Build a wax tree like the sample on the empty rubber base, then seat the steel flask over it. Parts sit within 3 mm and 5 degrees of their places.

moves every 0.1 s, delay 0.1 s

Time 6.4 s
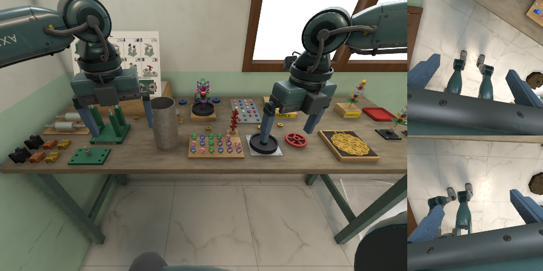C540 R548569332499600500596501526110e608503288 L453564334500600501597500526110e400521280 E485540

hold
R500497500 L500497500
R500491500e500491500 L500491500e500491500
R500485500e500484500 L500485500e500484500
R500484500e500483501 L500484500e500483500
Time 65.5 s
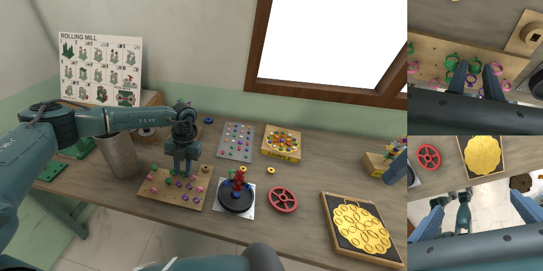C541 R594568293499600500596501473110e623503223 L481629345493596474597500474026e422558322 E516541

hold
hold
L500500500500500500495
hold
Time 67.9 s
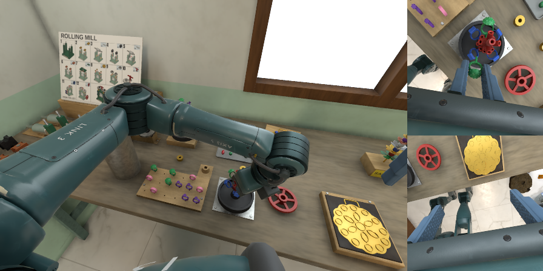C541 R594568293499600500596501473110e623503223 L528608318484594531591502541022e463549325 E516541

L505511509508492501500e515491496
L499509508e505492499
L498506504
L499502502
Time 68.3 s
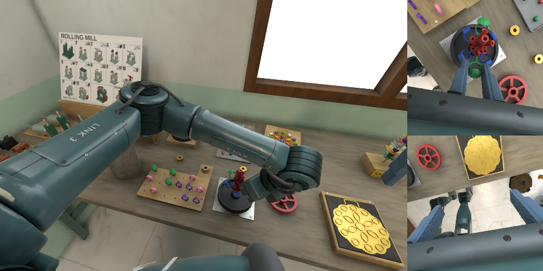C541 R594568293499600500596501473110e623503223 L530612321479590538587499550022e472547323 E516541

hold
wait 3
L499501501
L499502502500499499500
L499503502
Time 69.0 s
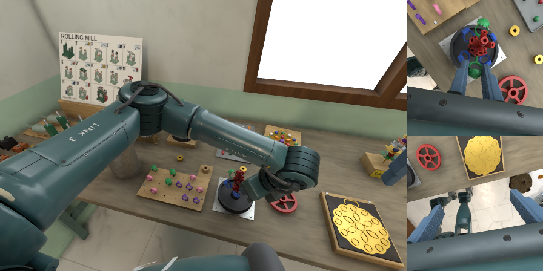C541 R594568293499600500596501473110e623503223 L530613321479590538587499549022e471547323 E516541

L499503502500500500500
L498503503
L498504503
L498504503
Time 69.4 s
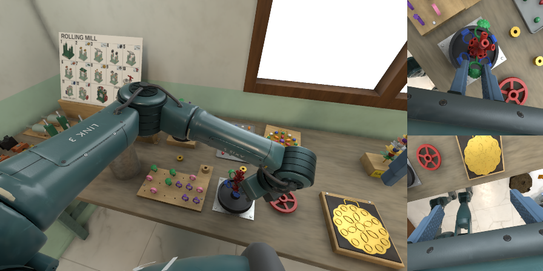C541 R594568293499600500596501473110e623503223 L530614322480590538587499550022e470548323 E516541

L498504503
hold
hold
hold
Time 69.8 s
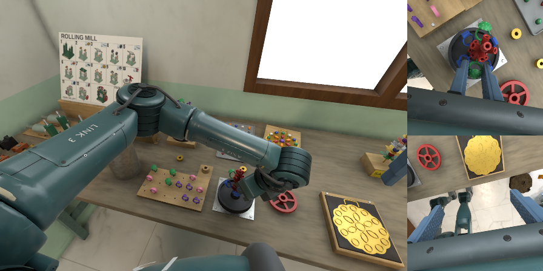C541 R594568293499600500596501473110e623503223 L529615323480590537587499550022e469548323 E516541

hold
hold
hold
hold
L501500500500500500504
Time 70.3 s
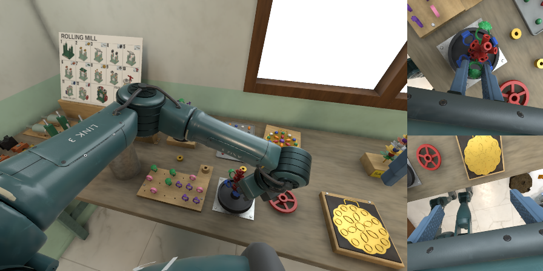C541 R594568293499600500596501473110e623503223 L529615323480590537587499550022e469548323 E516541

hold
L501497497
L503490494
L504482491498502500500
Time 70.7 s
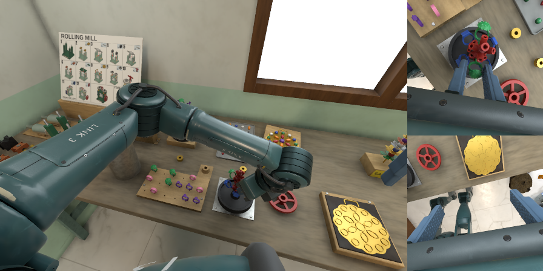C541 R594568293499600500596501473110e623503223 L529614323480590537587499550026e470548323 E516541

L502477489495505500500
L492477492492508499500
L477480498489511498500
L465486506487513498500
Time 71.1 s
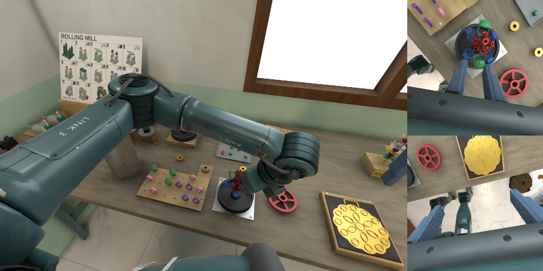C541 R594568293499600500596501473110e623503223 L528605319484594531591502542026e468544324 E516541

L458493513486514499500
L455500518486514499500
L454505522486514499500
L454509524487514499500
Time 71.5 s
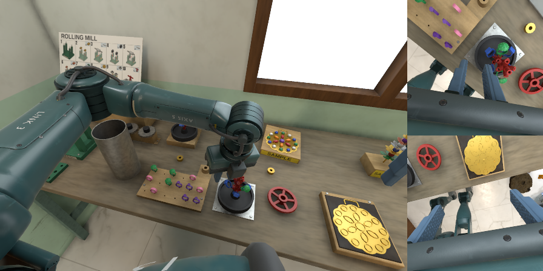C541 R594568293499600500596501473110e623503223 L510603325491598515597506522026e444543327 E516541

L454510525487514498500
L455512526487514498500
L456513527487514499500
L457516527487514499500
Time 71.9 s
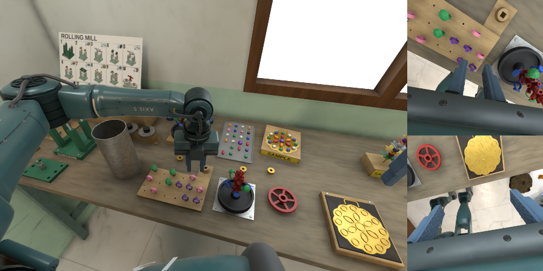C541 R594568293499600500596501473110e623503223 L491608336495600497600505501026e422545324 E516541

L458518526487514499500
L464521521487513499500
L475523515489512499500
L486523508492510499500
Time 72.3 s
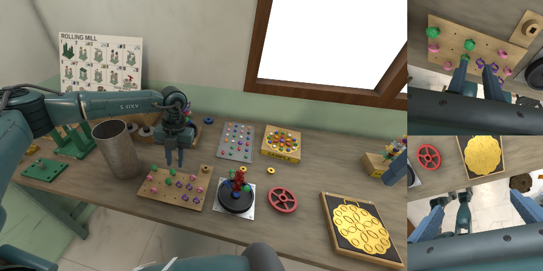C541 R594568293499600500596501473110e623503223 L475615345494598479598502482026e414549320 E516541

L494519503495506500500
L499512501
hold
hold
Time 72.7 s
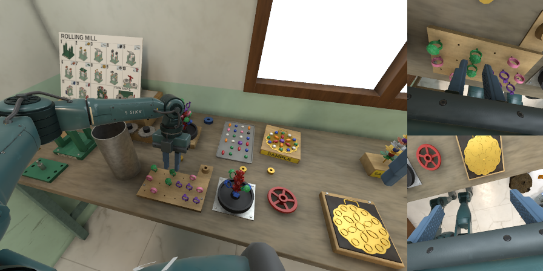C541 R594568293499600500596501473110e623503223 L472622347493596473597500474026e415553320 E516541

hold
L500506500
L499513500501500499500
L499517500
L500516500
